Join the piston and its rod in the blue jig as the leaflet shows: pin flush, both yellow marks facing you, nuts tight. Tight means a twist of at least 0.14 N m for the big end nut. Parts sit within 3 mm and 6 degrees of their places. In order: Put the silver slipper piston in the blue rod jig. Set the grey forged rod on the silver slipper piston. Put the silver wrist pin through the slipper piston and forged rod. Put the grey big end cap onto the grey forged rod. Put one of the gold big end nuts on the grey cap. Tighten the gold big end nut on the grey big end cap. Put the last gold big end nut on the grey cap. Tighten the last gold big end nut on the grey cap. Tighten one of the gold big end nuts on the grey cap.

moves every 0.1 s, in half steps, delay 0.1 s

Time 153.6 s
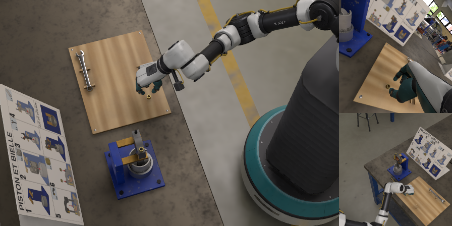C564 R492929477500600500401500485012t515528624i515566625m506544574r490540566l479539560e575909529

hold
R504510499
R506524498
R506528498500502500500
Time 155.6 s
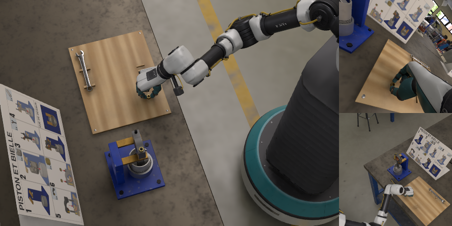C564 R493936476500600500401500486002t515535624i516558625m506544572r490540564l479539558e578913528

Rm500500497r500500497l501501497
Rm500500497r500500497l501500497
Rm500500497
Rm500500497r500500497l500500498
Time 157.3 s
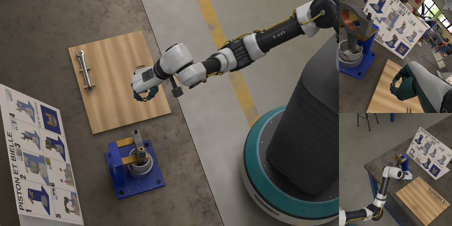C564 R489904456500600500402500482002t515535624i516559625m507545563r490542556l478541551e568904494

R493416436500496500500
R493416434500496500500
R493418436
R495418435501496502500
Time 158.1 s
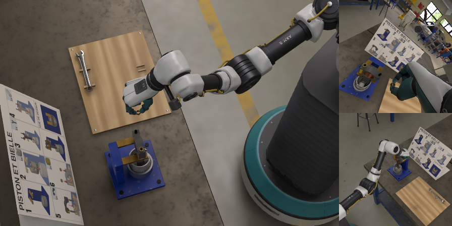C564 R485874428500600501403500477002t515535624i516559625m507545563r490542556l478541551e566873462

R498508441
R503518464
R505516485498500501500
R505512496
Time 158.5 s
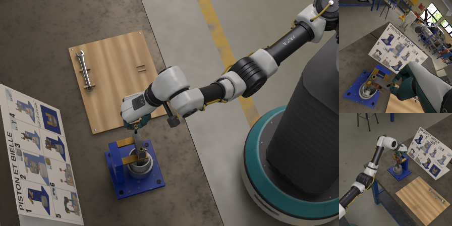C564 R485877419500600501403500477002t515535624i516559625m507545563r490542556l478541551e568870458

R504504499
hold
hold
hold
hold
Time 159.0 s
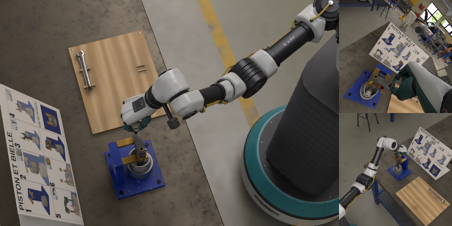C564 R485878419500600500403500477002t515535624i516559625m507545563r490542556l478541551e568871458

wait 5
R503500501
R501504504
R501506504
R503506501
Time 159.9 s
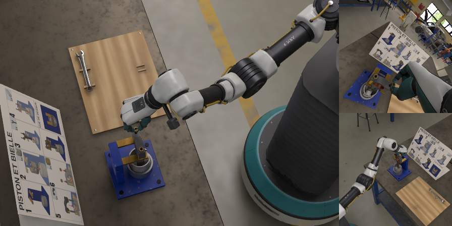C564 R484879419500600500403500477002t515535624i516559625m507545563r490542556l478541551e568872458

R504508500
R504506500
R504502500
hold
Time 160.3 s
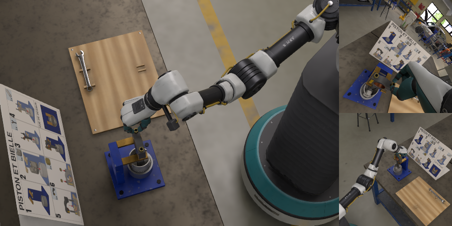C564 R484881419500600500403500477002t515535624i516559625m507545563r490542556l478541551e568873458

hold
hold
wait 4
Rt501503499i501496499
Rt500499500i500499500
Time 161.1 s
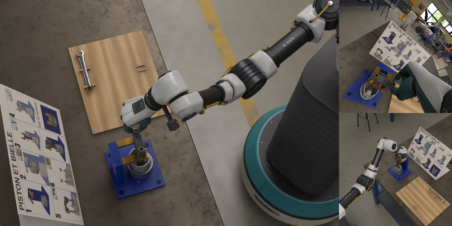C564 R484881419500600500403500477002t515535624i516559625m507545563r490542556l478541551e568873458

Rt500498500i500502500
Rt500497500i499503500
hold
Rt500499500
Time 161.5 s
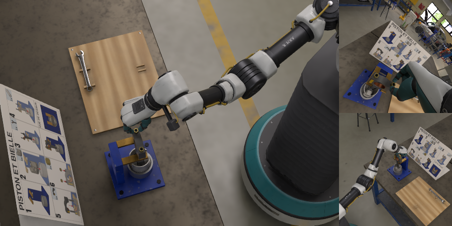C564 R484881419500600500403500477006t515532624i515562626m507545563r490542556l478541551e568873458

Rt500499500i500502500m500499504r500500503l500500502
Rr500499504l500499503
R503498501t500498501m500499508r500497505l501498506
R501500504500504500500r500499505
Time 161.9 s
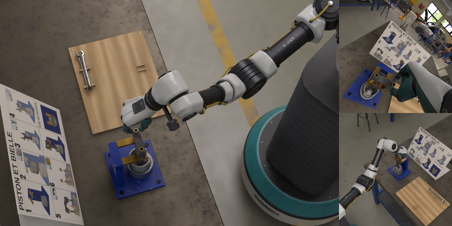C564 R484881419500600500403500477007t515531624i515564626m507543566r490541559l478541553e568873458

R501502504r500500504l500500503
R503500501500504500500m500501503r500501503l500500502
R503498501m500500502r500500502l500500502
Rm500500502r500500502
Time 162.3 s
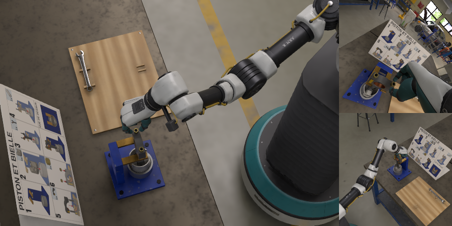C564 R484882419500600500402500480009t515530625i515564626m507543572r490541564l478540558e568874458

Rm500500502
Rl500500501
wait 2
Rt500506500i500495500
hold
Rt500506500i500494500
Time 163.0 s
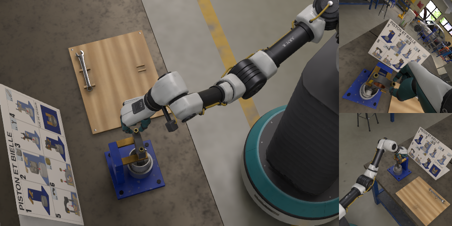C564 R484882419500600500402500480004t515533625i515560626m507543574r490541566l478539560e568874458

Rt500501500i501494500
Rt500503499i500498499
Rt501507498i501494498m500500499r500500499l501500499
Rt501511496i501491496m500500497r500500497l501500497
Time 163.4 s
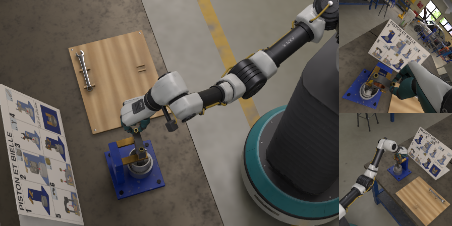C564 R484882419500600500402500480002t515534625i516559626m507544574r490541566l479539560e568874458

Rt501511497
Rm500500497r500500497
Rm500500497r500500497l500500498
Rm500500497l500500498
Rm500500497r500500497l500500498
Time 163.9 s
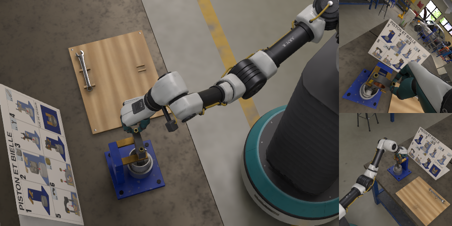C564 R484882419500600500402500480001t515535625i516558625m507544569r490540561l479540556e568874458

Rm500500497r500500497l501501498
hold
Rm500500497r500501497l500501498
hold
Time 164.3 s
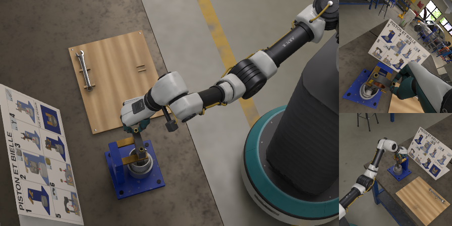C564 R484882419500600500402500480001t515535625i516558625m507544566r491541558l479541553e568874458

Rm500500497l500500498
hold
Rm500501498r499501499l500501499
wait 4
Rt501504499i501496499m500500501r500500501l500500501
Rt500496500i500504500m500500502r500499502l500499502
Rt498495500i501505500m500500503r500499503
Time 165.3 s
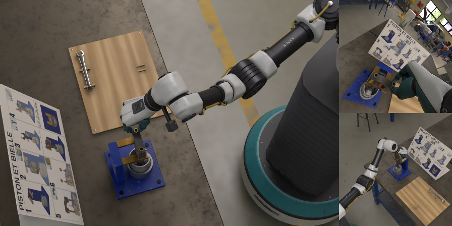C564 R484882419500600500402500480003t515534625i516559625m507545564r490542557l478541552e568874458

Rt495497500i505503500m500500503l501499502
Rt491501500i509499500r500500502
Rt489505500i510495500m500500502l501500502
Rt493507500i507494500r500500502
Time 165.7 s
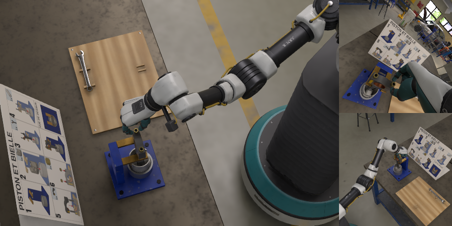C564 R484882419500600500402500480005t506532625i525560625m507545567r490541560l479540554e568874458

Rt499508500i501493499m500500502
Rt506510499i496491498
Rt509510498i495490497
Rt509505499i496493498l500500501
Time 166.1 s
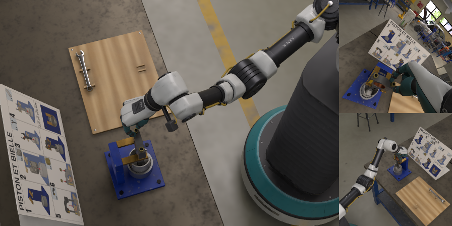C564 R484882419500600500402500480000t505540625i525554625m507545568r490541561l479541555e568874458

Rr500500501
Ri496494497
Rt508506498i496493497m500500501
Ri496493497
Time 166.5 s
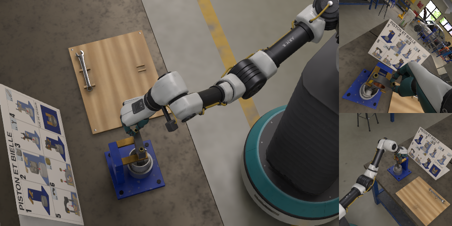C564 R484882419500600500402500480000t508538625i523556626m507545569r490541562l478541556e568874458

Rt509507497i496492497
Rt509508497
Rt508509497
Rt507510497
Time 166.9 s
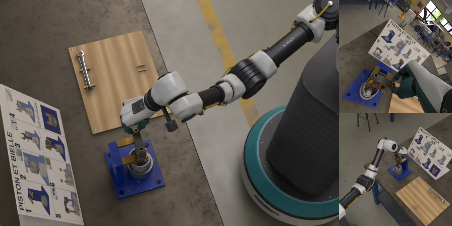C564 R484882419500600500402500480001t512535625i518557626m507545569r490541562l478541556e568874458

Rt503499500i499502500
Rt502496500i498505500
Rt501496500
Rt497497500i502503500
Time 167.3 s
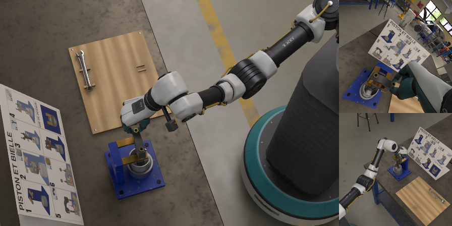C564 R484882419500600500402500480005t515532625i516560626m507545570r490541562l478541556e568874458

Rt492500500i507500500
Rt488504500i510496500
Rt489506500i509494500
Rt496508499i504493499
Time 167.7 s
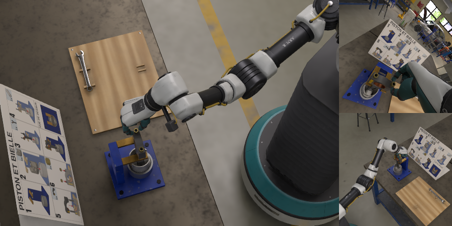C564 R484882419500600500402500480005t506532625i524560626m507545570r490541562l478541556e568874458

Rt504509499i499492498
Rt509510499i495490497
Rt509506500i495493498
hold
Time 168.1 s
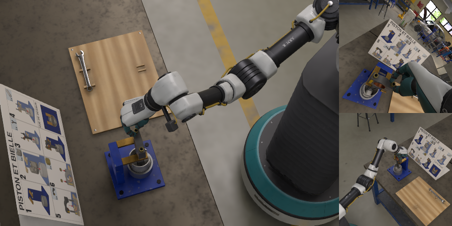C564 R484882419500600500402500480000t506540625i525554625m507545570r490541562l478541556e568874458

Rt508505499
Rt508506498i497493497
Rt508506498i496493497
Rt508507497
